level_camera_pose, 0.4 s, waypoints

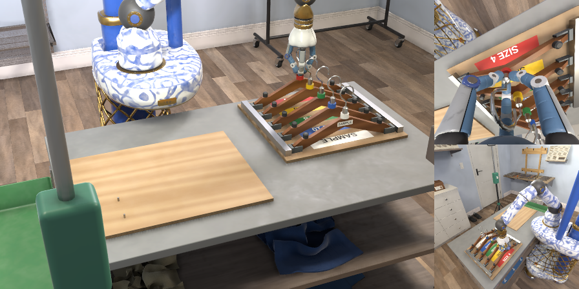R 255 801 1825, -1 100 0, 82 1 -57, 10, tips 0 -14 146, 11 6 146, -11 6 146. Base. Camera 921, -1 51 86, 100 2 0
R564700706499600500582501443010t500500500i500500500m500500500 B500500500

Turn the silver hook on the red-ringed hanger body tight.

R564700706500600500508500400000t500509496i489496495m508491494
